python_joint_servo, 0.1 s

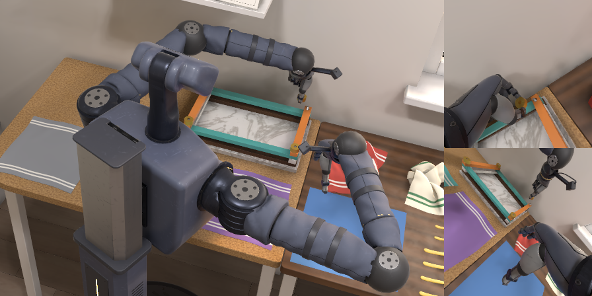R joints 92 83 -78 133 -87 63 -170, 405 -245 931, 0 0 -100, 74 67 0, 96, tips 15 -12 123, 21 106 124, 4 106 125, -13 107 122, -28 104 102. L joints 103 2 -105 64 71 -80 88, 669 -8 904, -1 0 -100, -92 -39 1, 11, tips 15 -28 124, 15 -64 125, 7 -45 62, -10 -42 56, -22 -42 51. Torso joints 564. Base. Camera -755 -732 2144, 59 42 -69, 63 -77 8
right.servo_j([1.605, 1.445, -1.363, 2.322, -1.510, 1.108, -2.964])
right.gripper.move(0.096)
right.move_thumb(0.015, -0.012, 0.123)
right.move_index(0.021, 0.106, 0.124)
right.move_middle(0.004, 0.106, 0.125)
right.move_ring(-0.013, 0.107, 0.122)
right.move_little(-0.028, 0.104, 0.102)
left.servo_j([1.796, 0.044, -1.835, 1.125, 1.240, -1.391, 1.532])
left.gripper.move(0.011)
left.move_thumb(0.015, -0.028, 0.124)
left.move_index(0.015, -0.064, 0.125)
left.move_middle(0.007, -0.045, 0.062)
left.move_ring(-0.010, -0.042, 0.056)
left.move_little(-0.022, -0.042, 0.051)
torso.move(0.564)
base.move(0.000, 0.000, 0.000)

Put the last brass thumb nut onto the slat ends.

left.servo_j([1.773, -0.021, -1.828, 1.020, 1.234, -1.378, 1.499])
left.gripper.move(0.000)
left.move_thumb(0.016, -0.042, 0.120)
left.move_index(0.017, -0.052, 0.122)
left.move_middle(0.007, -0.044, 0.063)
left.move_ring(-0.011, -0.042, 0.056)
